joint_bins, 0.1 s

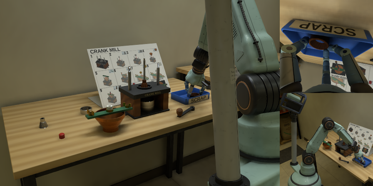R joints 24 20 115 49 11 -136, 488 -211 33, 44 -12 -89, 37 93 6, 34, tips 0 -58 149, 9 6 148, -5 3 145. Torso joints 150. Base. Camera -423 622 431, 82 -48 -31, -51 -86 -1

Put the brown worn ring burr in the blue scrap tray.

128 128 128 128 128 128 75 128 121 128 131 131 129 126 130 129 128 128 128 128
